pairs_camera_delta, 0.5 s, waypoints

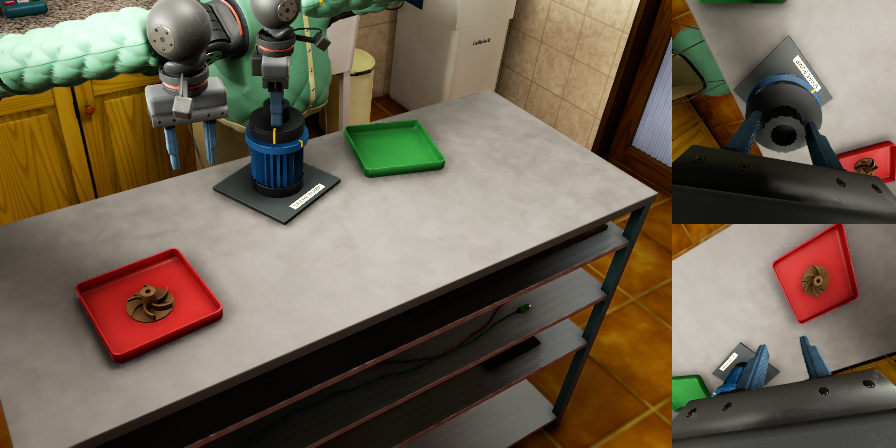R -223 -104 1042, -4 78 62, -93 20 -32, 44. L -112 -217 1277, -4 78 62, 3 62 -78, 61. Camera 1658, 4 -78 -62

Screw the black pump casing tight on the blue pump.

R: position x=+0 y=+0 z=+0 rotation rx=+0.3 ry=+0.1 rz=+0.0 | L: position x=+0 y=+0 z=+0 rotation rx=+2.5 ry=-49.4 rz=-39.2
